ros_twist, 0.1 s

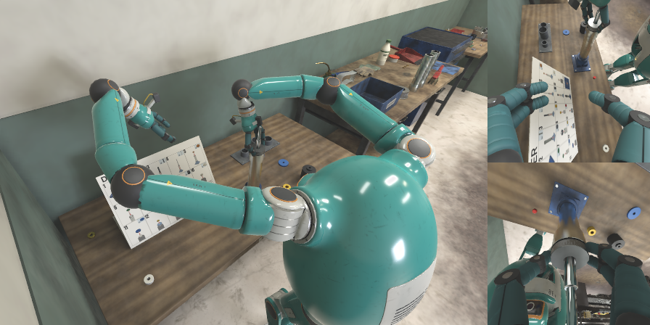R 426 64 301, -24 -19 -95, 61 -79 1, 48, tips 0 -32 145, 12 31 146, -12 34 146. L 495 368 410, 4 -64 -77, -100 -8 1, 57, tips 0 37 136, 12 -37 137, -12 -37 137. Base. Camera -243 507 921, 65 -38 -66, -47 -88 5

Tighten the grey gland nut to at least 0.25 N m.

right_twist: {linear: {x: 0.001, y: -0.009, z: 0.001}, angular: {x: 0.02, y: -0.05, z: -2.05}}
right_gripper: {position: 0.033}
right_thumb: {thumb_x: 0.000, thumb_y: 0.000, thumb_z: 0.000}
right_index: {index_x: 0.000, index_y: 0.000, index_z: 0.000}
right_middle: {middle_x: 0.000, middle_y: 0.000, middle_z: 0.000}
left_twist: {linear: {x: 0.000, y: 0.000, z: 0.000}, angular: {x: 0.00, y: 0.00, z: 0.00}}
left_gripper: {position: 0.057}
left_thumb: {thumb_x: 0.000, thumb_y: 0.000, thumb_z: 0.000}
left_index: {index_x: 0.000, index_y: 0.000, index_z: 0.000}
left_middle: {middle_x: 0.000, middle_y: 0.000, middle_z: 0.000}
cmd_vel: {linear: {x: 0.000, y: 0.000}, angular: {z: 0.00}}
